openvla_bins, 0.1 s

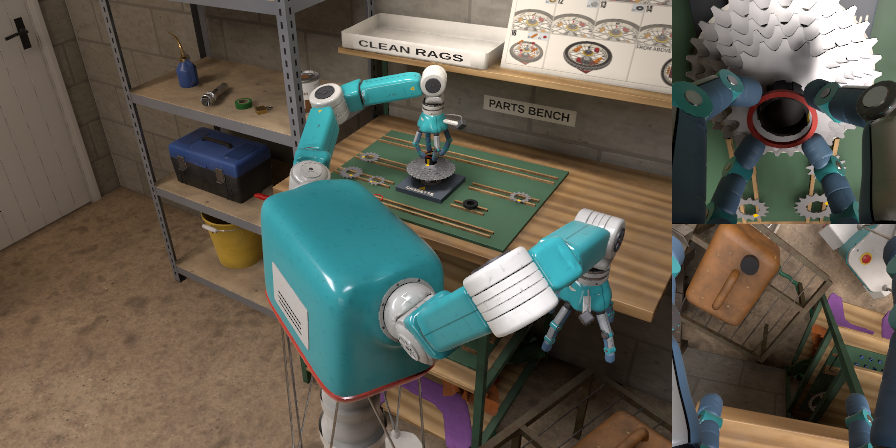R 438 193 1145, 7 83 55, -44 -47 77, 126, tips 0 -73 123, 72 0 123, 0 72 123, -72 0 123. L 273 -201 1803, 6 83 55, 15 54 -83, 38, tips 0 25 123, 26 0 123, 0 -27 124, -25 0 123. Base. Camera 1824, -7 -83 -55

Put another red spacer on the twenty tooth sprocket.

128 128 128 128 128 128 255 128 128 128 128 128 128 128 128 128 128 128 128 128 129 129 128 128 128 47 128 128 128 128 128 128 128 128 128 128 128 128 128 128 128
